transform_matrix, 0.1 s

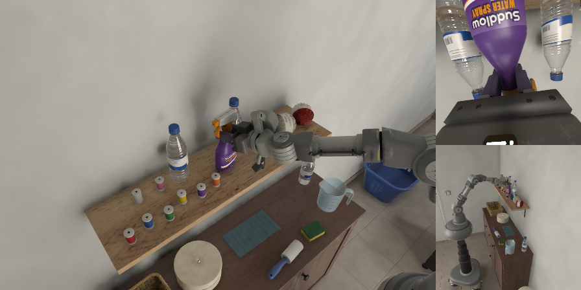R 736 250 1486, 94 17 -29, -18 98 0, 32. Camera 169 714 2111, 58 -45 -68, -62 -79 0
matrix: -0.287 -0.180 0.941 0.736 -0.056 0.984 0.172 0.250 -0.956 -0.003 -0.292 1.486; gripper: 0.032

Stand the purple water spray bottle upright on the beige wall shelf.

matrix: -0.285 -0.175 0.943 0.741 -0.055 0.985 0.166 0.248 -0.957 -0.005 -0.290 1.482; gripper: 0.000
